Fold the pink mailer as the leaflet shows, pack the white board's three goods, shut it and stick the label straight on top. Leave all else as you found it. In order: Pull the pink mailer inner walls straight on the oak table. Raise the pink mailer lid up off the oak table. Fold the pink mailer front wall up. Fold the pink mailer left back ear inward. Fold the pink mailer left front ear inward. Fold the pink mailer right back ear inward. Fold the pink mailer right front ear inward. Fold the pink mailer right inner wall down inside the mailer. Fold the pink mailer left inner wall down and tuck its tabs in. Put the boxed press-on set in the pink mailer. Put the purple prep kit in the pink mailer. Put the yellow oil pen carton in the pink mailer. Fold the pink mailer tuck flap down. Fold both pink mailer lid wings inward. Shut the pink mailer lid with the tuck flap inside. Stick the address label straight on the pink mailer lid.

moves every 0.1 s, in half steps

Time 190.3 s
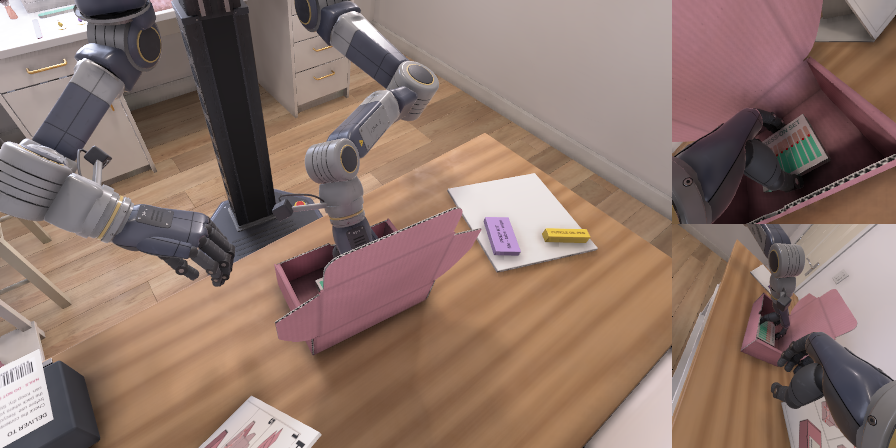C551 R455625332521597486596482519026t515526624i522567625m505567625r487568621l472570609e376621377 L511659345500600500454500589075t515499625i524409626m506409625r490458556l478458551e541614436

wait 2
Lt500494500i500502500m500503500
Lt500499500i500499500m500500501
Lt500501500i500498500m500498500
Lt500502500i500497500m500497500
Lt500503500i500496500m500495500
Lt500507500i500492500m500488500r500501502l500501501
Lt500507499i500493499m500486500l501503503
Li500496499m500487500r500501506l500501504
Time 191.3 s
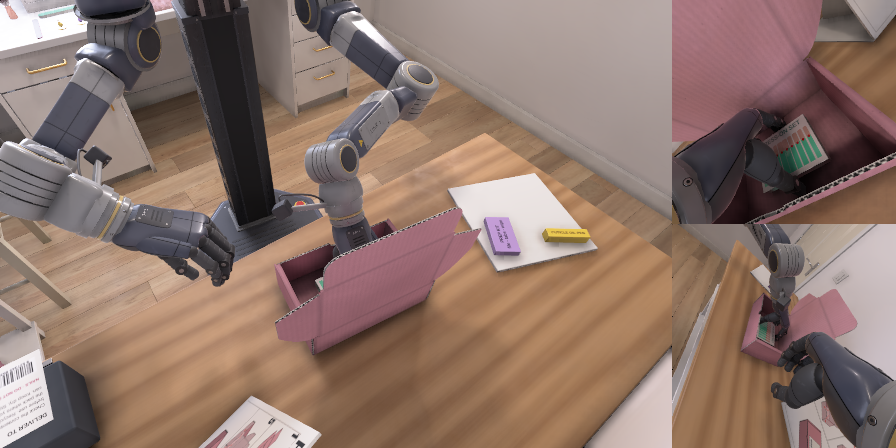C551 R455625332521597486596482519026t515526624i522567625m505567625r487568621l472570609e376621377 L511659345500600499454501589096t515509624i524400626m506396625r490459558l478460553e541614436

Lm501492500r500501504l500501503
Lt500501500i500496499l500501505
Li500495498r500500502
Li500494498m501500500l501500504
Li500497499m500501500r500500502
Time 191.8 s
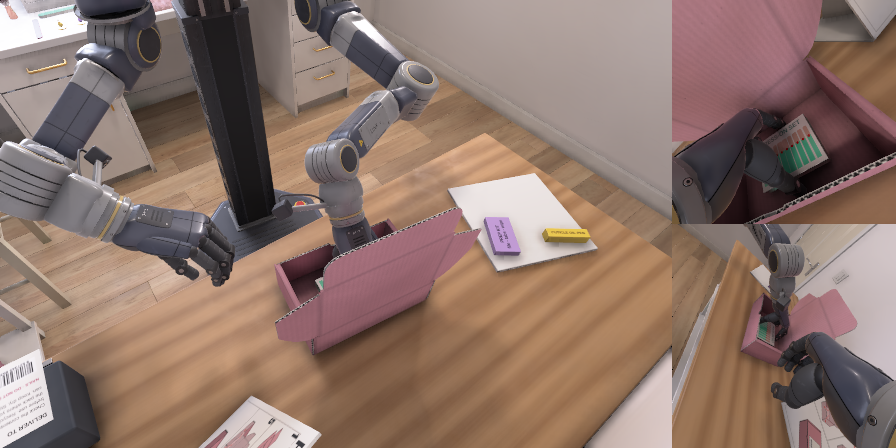C551 R455625332521597486596482519026t515526624i522567625m505567625r487568621l472570609e376621377 L511659345500600500454500589096t515510624i524398626m507391625r491460563l479461559e542615436

Lm500502500r500500502
L500480503i500499500m500503500
L500446503m500504500r500500502
L500420503m500503500
L497416503e498454485
